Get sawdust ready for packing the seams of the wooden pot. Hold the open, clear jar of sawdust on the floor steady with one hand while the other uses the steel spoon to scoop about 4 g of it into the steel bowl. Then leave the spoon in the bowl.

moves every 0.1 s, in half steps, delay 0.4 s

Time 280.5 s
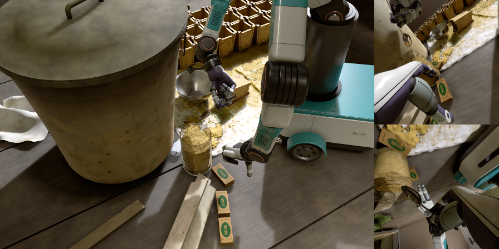C546 R517735494488509401570572498000t515541621i524553621m506555622r492529564l483531556e533674608 L531774459500600500561500421093t515510622i524397619m507395622r491469578l482468570e548648418

R509514507508510505500e632574499
R507524520512512503500e620560496 L502500500
R507526520512512505500e597540489
R511532517515518509500e620542471
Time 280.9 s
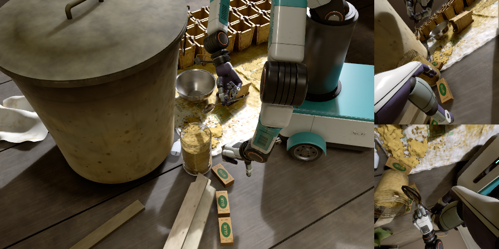C546 R521741503485522404560579509000t515541621i524553621m506555622r492529564l483531556e531671615 L531774460500600500561500421093t515510622i524397619m507395622r491469578l482468570e547648418

R518542523521526509500e647540453
R520548529523528508500e648528439
R520550529523528510500e634514432
R522552526525530510500e619502427
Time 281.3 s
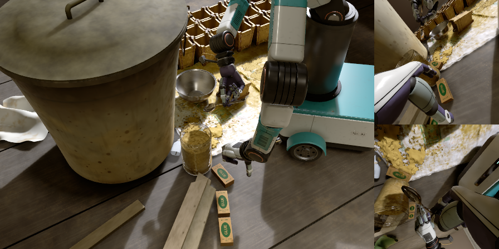C546 R523745506477529407558581510000t515541621i524553621m506555622r492529564l483531556e555683614 L531774460500600500561500421093t515510622i524397619m507395622r491469578l482468570e547649418

R522554524527528510500e601494422
R520568527529522508500e570492421
R516582529530514504500e538492421
R514590527532504496500e510494415
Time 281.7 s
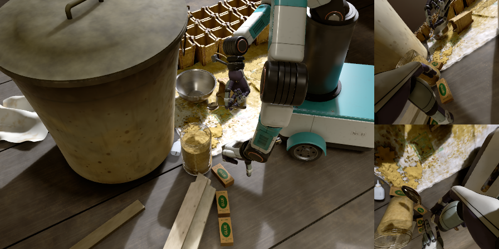C546 R526756512457540419555583512000t515541621i524553621m506555622r492529564l483531556e586690602 L531774460500600500561500421093t515510622i524397619m507395622r491469578l482468570e547648418

R512590523529496492500e483500425
R509582515524496492500e457506457
R503570508516498495500e443508484
R500556500508496497500e447508490
